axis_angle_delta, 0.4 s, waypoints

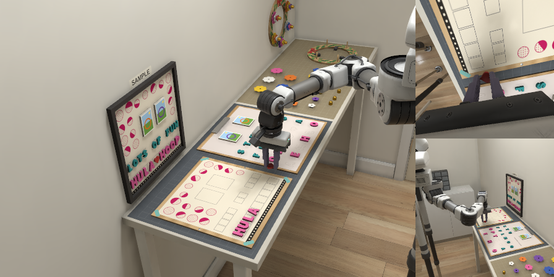R 593 20 48, 0 -1 -100, 100 1 0, 22. Base. Camera 135 1134 929, 44 -72 -54, -87 -48 -7

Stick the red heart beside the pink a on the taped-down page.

position: -1.2 10.4 -0.2; rotation: 0.91 -0.34 0.23 0.2; gripper: 1.6
base: 0.0 0.0 0.0
